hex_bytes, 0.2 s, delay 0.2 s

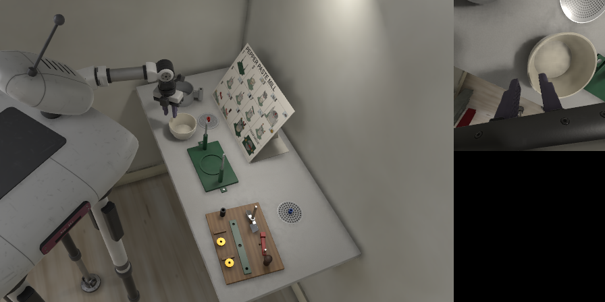R -125 1217 1122, 7 100 -4, 93 -8 -37, 29. Camera 1304, 7 79 61, 100 -9 0

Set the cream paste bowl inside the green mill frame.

7F380E8DF808814801BC0
